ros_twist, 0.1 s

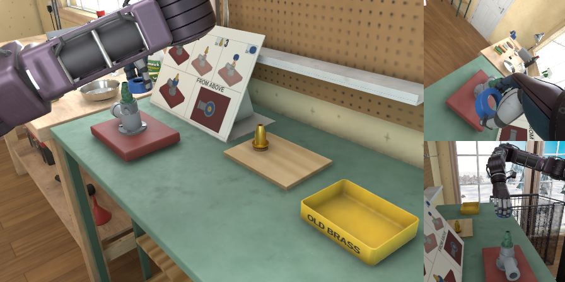R 484 -90 200, 1 -2 -100, 34 94 -1, 52, tips 12 6 105, 18 72 106, 3 71 106, -11 64 102, -23 67 92. Base. Camera -213 -718 515, 75 47 -47, 50 -87 -7

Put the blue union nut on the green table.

twist: {linear: {x: -0.091, y: -0.148, z: -0.177}, angular: {x: 0.02, y: -0.02, z: -1.52}}
gripper: {position: 0.036}
thumb: {thumb_x: 0.010, thumb_y: 0.074, thumb_z: -0.039}
index: {index_x: -0.002, index_y: -0.043, index_z: -0.013}
middle: {middle_x: 0.005, middle_y: -0.022, middle_z: -0.010}
ring: {ring_x: 0.000, ring_y: 0.000, ring_z: 0.000}
little: {little_x: 0.000, little_y: 0.000, little_z: 0.000}
cmd_vel: {linear: {x: 0.000, y: 0.000}, angular: {z: 0.00}}
